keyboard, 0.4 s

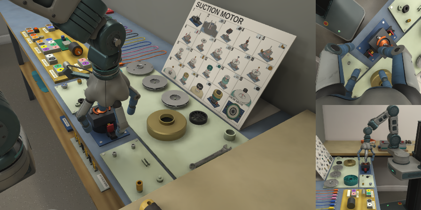R -122 468 595, -5 98 19, 84 -6 54, 104, tips 0 -63 158, 49 0 159, 0 60 158, -51 0 158. Base. Camera 1349, 1 58 81, 100 -1 0

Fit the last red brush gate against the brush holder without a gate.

> r46 w1 z20 index 24 0 -10 ring -2 0 0
